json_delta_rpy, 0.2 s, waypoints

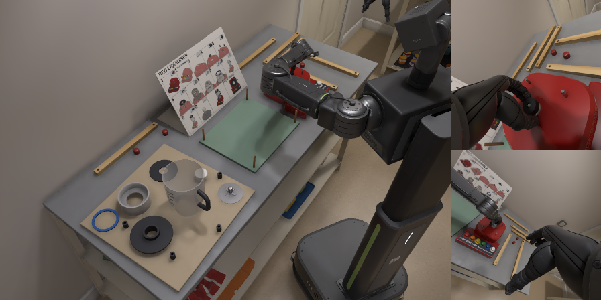R 449 -156 1285, 0 0 -100, 94 35 0, 81, tips 13 -10 103, 18 89 104, 3 90 105, -11 90 102, -24 88 86. L 642 67 961, 0 0 -100, -100 -3 0, 36, tips 12 -15 104, 20 -64 105, 5 -63 105, -8 -33 55, -18 -32 49. Base. Camera -582 884 2051, 62 -26 -74, -40 -92 -1

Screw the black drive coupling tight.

{"right": {"position": {"x": -0.2, "y": 0.3, "z": 0.1}, "thumb": {"thumb_x": 0.0, "thumb_y": 0.1, "thumb_z": 0.0}, "index": {"index_x": 0.0, "index_y": -0.1, "index_z": 0.0}, "middle": {"middle_x": 0.0, "middle_y": -0.1, "middle_z": 0.0}, "ring": {"ring_x": 0.0, "ring_y": -0.1, "ring_z": 0.0}}, "left": {"position": {"x": -0.2, "y": 0.4, "z": -0.1}, "rotation": {"roll": 0.2, "pitch": 0.1, "yaw": 0.6}, "thumb": {"thumb_x": -0.4, "thumb_y": -0.1, "thumb_z": 0.0}, "index": {"index_x": -0.1, "index_y": 0.0, "index_z": 0.0}, "middle": {"middle_x": 0.0, "middle_y": -0.3, "middle_z": 0.0}, "ring": {"ring_x": 0.0, "ring_y": -1.0, "ring_z": 0.8}, "little": {"little_x": 0.1, "little_y": 0.0, "little_z": 0.4}}}
